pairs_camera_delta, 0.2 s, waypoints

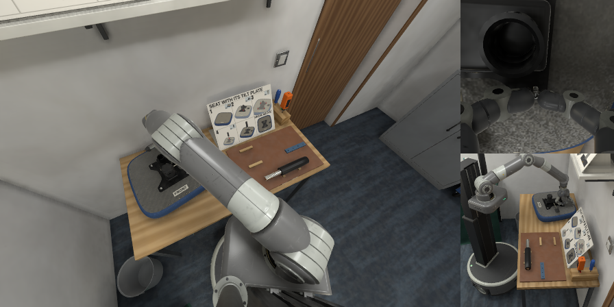R -335 -2 997, -4 49 87, -59 -72 37, 3, tips 0 -15 159, 30 105 172, 0 11 161, -30 100 174. Base. Head 5 57. Camera 931, 0 -54 -84

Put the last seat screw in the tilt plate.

position x=+0 y=+1 z=+2 rotation rx=+0.1 ry=-0.1 rz=+0.0 grip=-3 thumb thumb_x=+0 thumb_y=+3 thumb_z=-2 index index_x=+0 index_y=+6 index_z=-4 middle middle_x=+0 middle_y=-6 middle_z=-3 ring ring_x=+0 ring_y=+0 ring_z=+0 | base forward=+0 left=+0 turn_left=+0.0
